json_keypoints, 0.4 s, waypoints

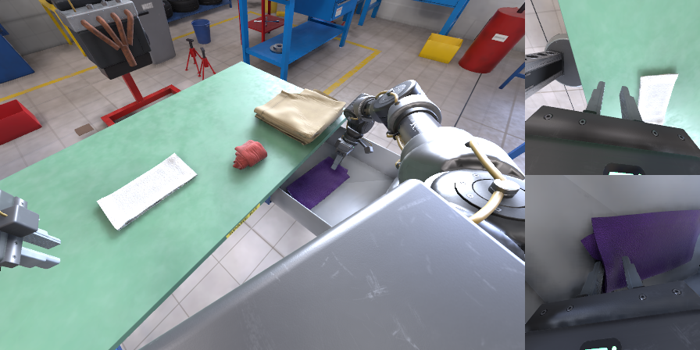R 436 -605 666, -12 35 -93, -28 88 37, 34. L 387 240 1001, 0 0 -100, 100 0 0, 28. Base. Head -30 54. Camera 114 -37 1365, 51 -29 -81, -50 -87 0
{"right": {"points": [450.4, -647.1, 777.6, 444.1, -628.8, 656.1, 428.8, -580.7, 676.3]}, "left": {"points": [387.1, 239.9, 1120.7, 410.8, 239.9, 1000.6, 362.9, 240.1, 1000.7]}, "base": [0.0, 0.0, 0.000], "head": [-0.525, 0.942]}

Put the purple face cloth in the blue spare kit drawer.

{"right": {"points": [449.9, -648.2, 807.7, 447.6, -641.9, 684.2, 429.6, -587.1, 702.0]}, "left": {"points": [386.1, 239.8, 1120.9, 410.4, 240.0, 1000.9, 362.5, 240.1, 1000.8]}, "base": [0.1, 0.0, 0.001], "head": [-0.520, 0.941]}
